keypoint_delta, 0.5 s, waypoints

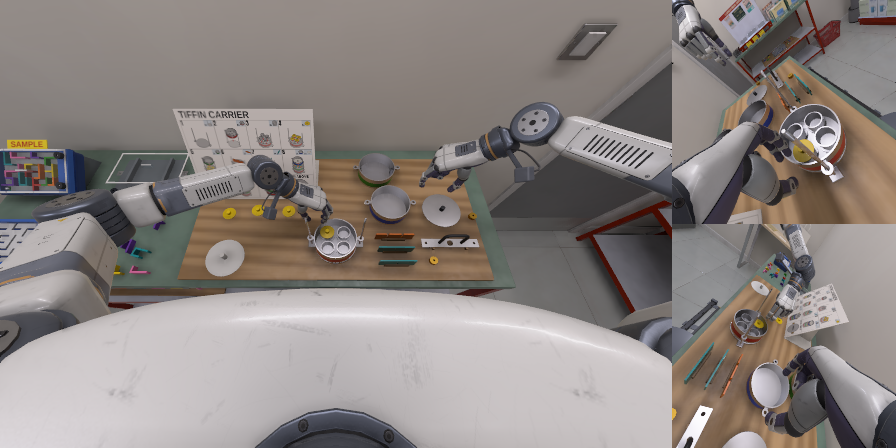R 268 484 360, -1 100 0, -98 -1 21, 38, tips 15 10 124, 15 84 126, 6 43 74, -10 40 66, -21 39 60. L -64 614 333, 1 100 -4, -100 1 -1, 29, tips 15 -25 125, 24 -69 126, 6 -69 125, -10 -42 64, -21 -39 58. Base. Head 0 63. Camera 719, 0 89 45, 100 0 0

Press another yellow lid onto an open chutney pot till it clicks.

R500500500495501502504501500t500500500i500500500m500500500r500500500l500500500 L396538569501499506492500506t500500500i500500500m500500500r500501502l500500501 B500500500 E500500
